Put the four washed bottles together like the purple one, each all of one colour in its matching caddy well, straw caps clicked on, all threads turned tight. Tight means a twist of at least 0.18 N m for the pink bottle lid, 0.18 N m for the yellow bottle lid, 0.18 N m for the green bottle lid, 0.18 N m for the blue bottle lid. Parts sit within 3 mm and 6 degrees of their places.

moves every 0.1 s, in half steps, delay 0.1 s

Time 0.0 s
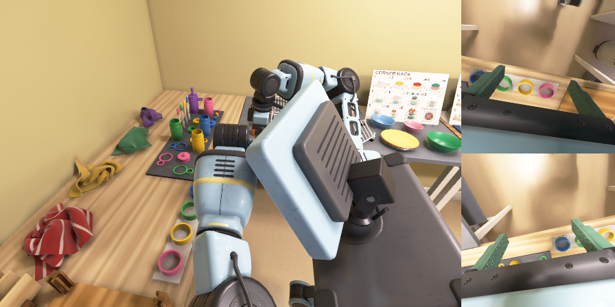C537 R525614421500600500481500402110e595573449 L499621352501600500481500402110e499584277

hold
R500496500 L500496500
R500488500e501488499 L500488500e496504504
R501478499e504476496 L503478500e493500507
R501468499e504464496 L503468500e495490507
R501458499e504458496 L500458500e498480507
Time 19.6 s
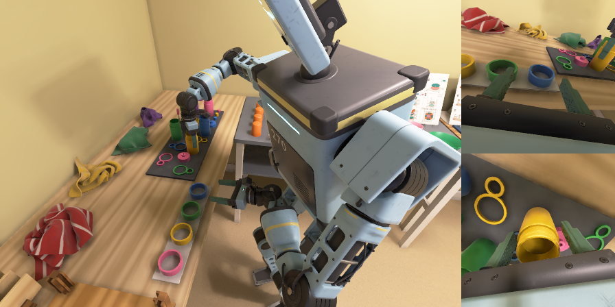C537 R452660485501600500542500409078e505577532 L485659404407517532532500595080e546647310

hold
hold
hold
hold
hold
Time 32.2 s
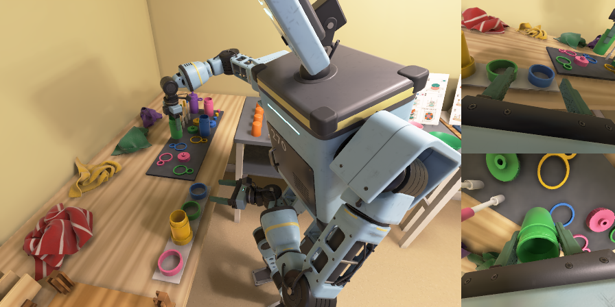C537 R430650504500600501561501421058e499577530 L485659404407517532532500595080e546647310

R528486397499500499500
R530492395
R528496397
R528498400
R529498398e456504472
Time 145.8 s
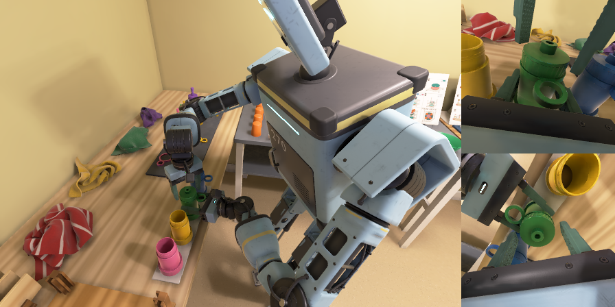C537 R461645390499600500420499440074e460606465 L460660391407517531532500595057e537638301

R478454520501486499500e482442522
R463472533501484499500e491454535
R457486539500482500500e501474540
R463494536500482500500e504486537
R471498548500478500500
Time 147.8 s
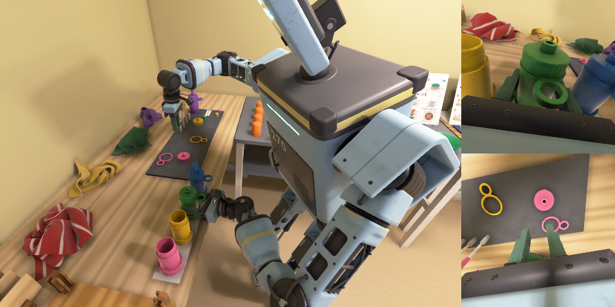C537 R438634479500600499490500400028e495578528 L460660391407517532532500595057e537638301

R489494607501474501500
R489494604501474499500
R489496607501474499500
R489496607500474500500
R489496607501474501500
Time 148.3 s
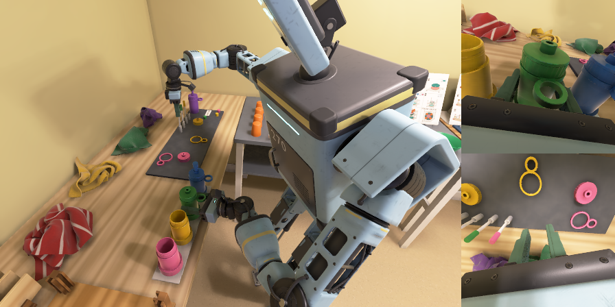C537 R434632512500600500517499401028e508572534 L460660391407517531532500595057e537638301

R489496607501474501500
R489496604500474500500
R488496597501476499500
R490498576503482500500
R494498554501486501500
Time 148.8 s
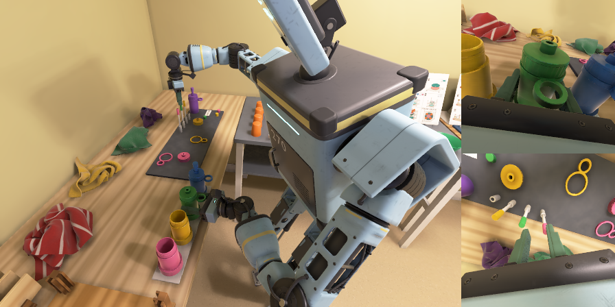C537 R432631537500600500537499407028e509571534 L460660391407517531532500595057e537638301

R497498530
hold
hold
R500500500
hold
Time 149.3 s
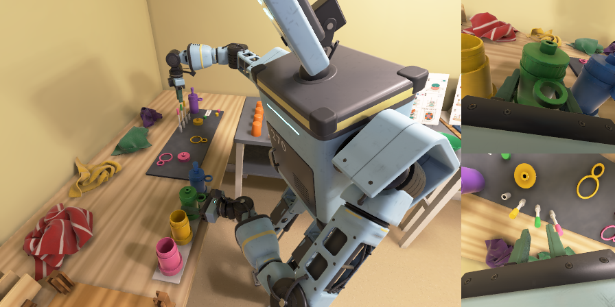C537 R431631542500600500541500409028e508572534 L460660391407517531532500595057e537639301

R501508501
R501522501
R500536500
R500546500
R500544500
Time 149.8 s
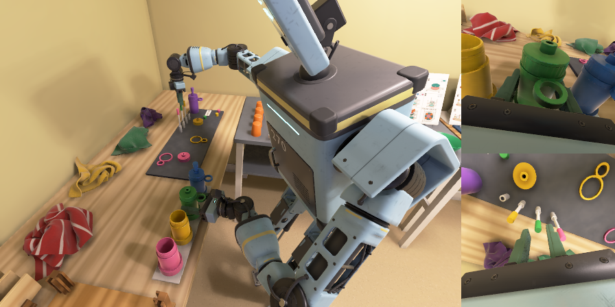C537 R432638543500600500541500409028e507572533 L460660391407517531532500595057e537639301

R500534500500498500500
R500522500
hold
hold
R500500500500500500480
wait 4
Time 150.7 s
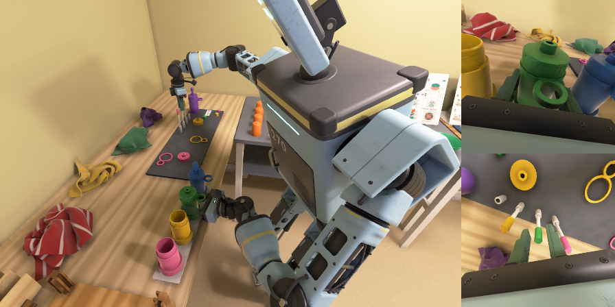C537 R431643543500600500542500409028e506573533 L460660391407517531532500595057e537638301

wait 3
R500500500500500500496
hold
hold
R500484500
R500464500
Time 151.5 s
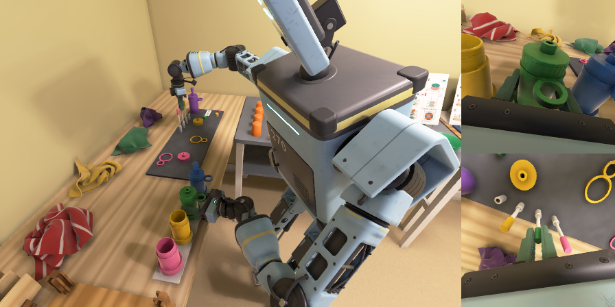C537 R432643543500600500542500409011e506573533 L460660391407517531532500595057e537639301

R500446500
R497434497
R485440486500496500500
R469454471500492500500
R447472453501490499500
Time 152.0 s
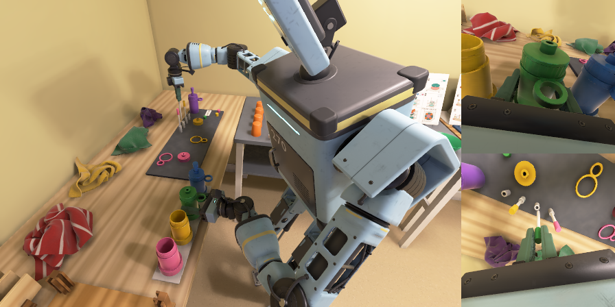C537 R429628541500600500544500410011e507572533 L460660391407517531532500595057e537638301

R434482436501490499500e432524469
R445488418500488500500
R463486405501486501500
R487490399500486500500
R504488397499486501500
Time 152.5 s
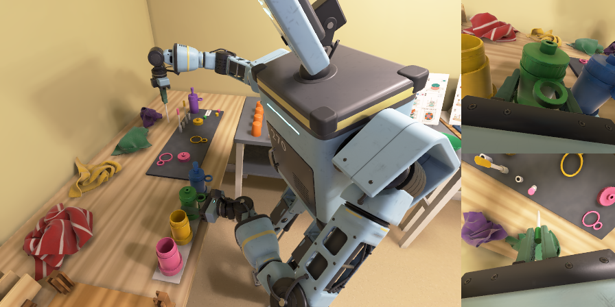C537 R416623519500600501554500416011e493577526 L460660391407517531532500595057e537638301

R517486399499488501500
R524488401499492499500
R529488401499492499500
R532488401499492499500
R536486400499492499500
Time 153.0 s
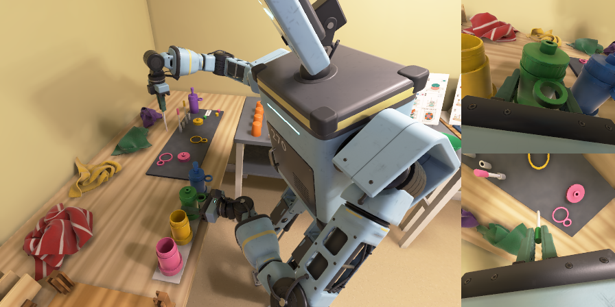C537 R423619489500600500562501422011e490578524 L460660391407517531532500595057e537638301

R538486404499490499500
R538486404499490499500e475500482
R538488404499490499500
R538488404500490500500
R538488404500490500500
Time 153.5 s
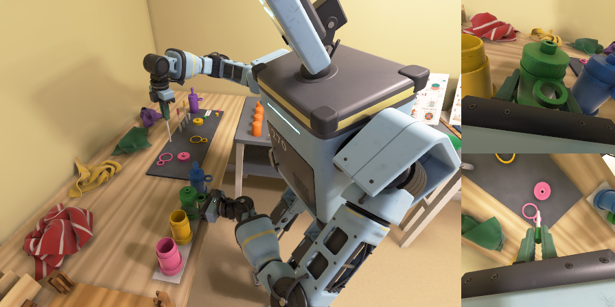C537 R433615462500600501569500428011e482580518 L460660391407517531532500595057e537638301

R536486403497490500500
R536486403497488500500
R538488404499488499500e452492446
R538488404500490500500e452478444
R536486403500492500500e452470438
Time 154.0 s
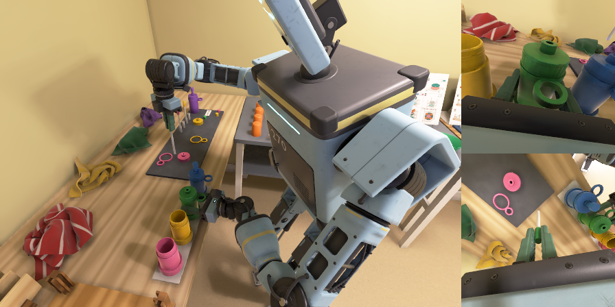C537 R444612435500600500576500436011e469579504 L460660391407517531532500595057e537638301

R538486404499492499500e455474432
R538488404499492499500e460470428
R538490404500492500500e462472421
R536490406500492500500e465482413
R538490404499492499500e471478413
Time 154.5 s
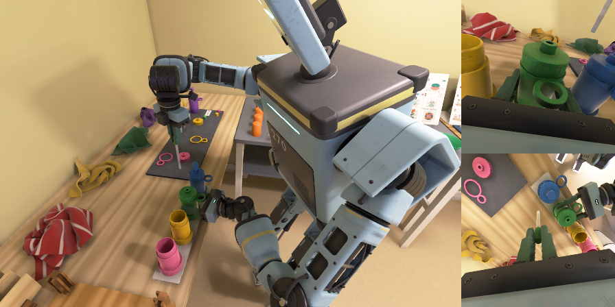C537 R454608408500600501581500442011e458572482 L460660391407517531532500595057e537638301

R535492410499490499500e479468420
R528498424499490501500e485478427
R520504447499490501500
R513510472499490499500
R505516490
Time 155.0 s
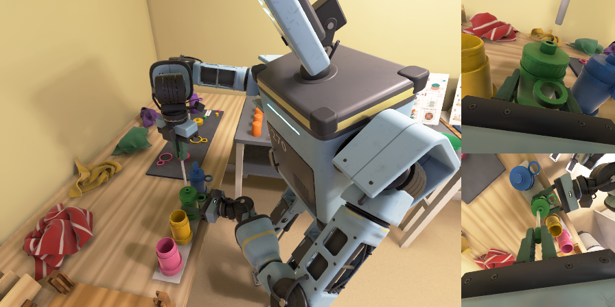C537 R461608390500600500586500449011e454567466 L460660391407517531532500595057e537638301

R500518497
R500512500
hold
hold
hold
R500504500
